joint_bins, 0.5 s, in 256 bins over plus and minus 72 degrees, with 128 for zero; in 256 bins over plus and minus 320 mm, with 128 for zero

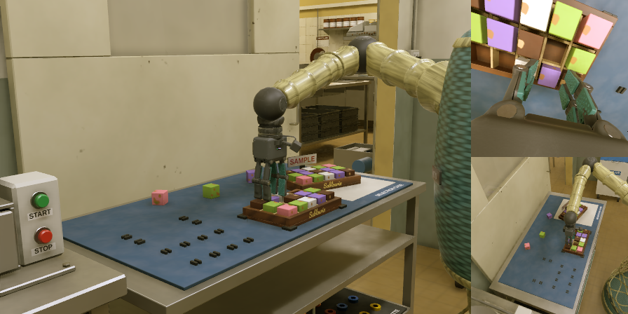R joints 124 66 50 131 -85 -75 -86, 549 -302 71, 0 0 -100, 56 83 0, 52. Torso joints 578. Camera 444 1023 427, 14 -97 -19, -99 -14 -2

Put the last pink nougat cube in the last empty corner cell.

129 126 129 124 131 127 129 119 128
